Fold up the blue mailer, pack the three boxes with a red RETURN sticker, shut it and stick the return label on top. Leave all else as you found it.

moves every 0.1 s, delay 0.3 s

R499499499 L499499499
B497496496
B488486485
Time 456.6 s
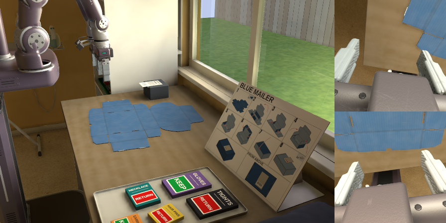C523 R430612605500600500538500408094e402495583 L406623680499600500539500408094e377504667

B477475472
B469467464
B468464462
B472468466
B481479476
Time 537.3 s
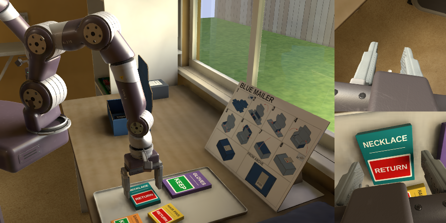C523 R480664466500600500590500543094e457542472 L363629592500600501456501410039e338522551

hold
hold
R499499500500500500497
hold
R499499500500500500497
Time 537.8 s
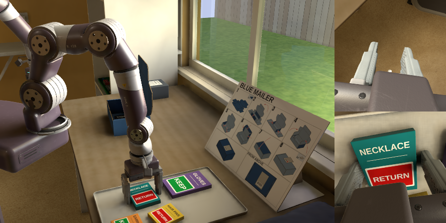C523 R480668466500600500590500543094e458544472 L363629592500600501456501410039e338522551

hold
R499499500500500500497
hold
R499499500500500500497
hold
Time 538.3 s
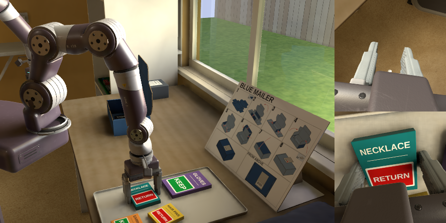C523 R480668466500600500590500543086e458544472 L363629592500600501456501410039e338522551

R499499500500500500497
hold
R500499500500500500497
hold
R499499500500500500497
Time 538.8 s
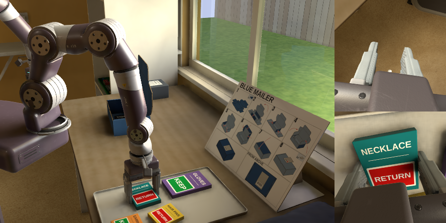C523 R480667466500600500590500543080e458544472 L363629592500600501456501410039e338522551

hold
R499497501
R499485503
R498472507500500499497
R497464519500501499500
R495462532
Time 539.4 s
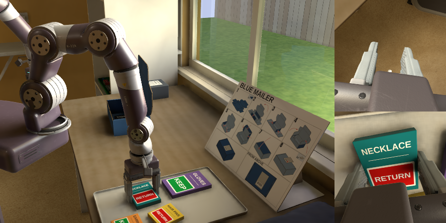C523 R480667467500600500590500543079e458544472 L363629592500600501456501410039e338522551

R492468544500502501500
R491476552
R491484557501502501500
R491490560501502500500
R490493562501502500500
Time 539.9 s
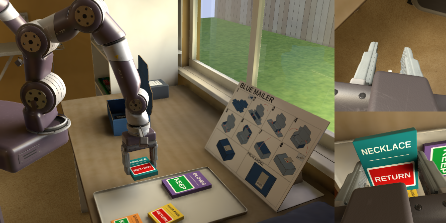C523 R476648485500600499591500541079e445529485 L362629592500600501456501410039e338522551

R490493563501502500500
R490493563502502501500
R489494563502502501500
R489494562501502500500
R488495562501502500500
